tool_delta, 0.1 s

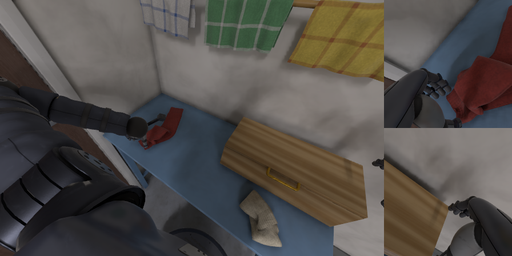R 470 353 140, 0 100 0, 57 0 82, 96, tips 15 -12 123, 21 106 124, 4 106 125, -13 107 122, -28 104 102. L -235 552 415, 0 100 0, 62 0 -79, 52, tips 15 -13 124, 21 -80 126, 4 -81 125, -12 -81 122, -28 -83 109. Base. Head 35 48. Camera 585, 0 74 67, 100 0 0

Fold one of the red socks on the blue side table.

R500500500 L502499508500500499501t500500500i500500500m500500500r500500500l501501501 B500500500
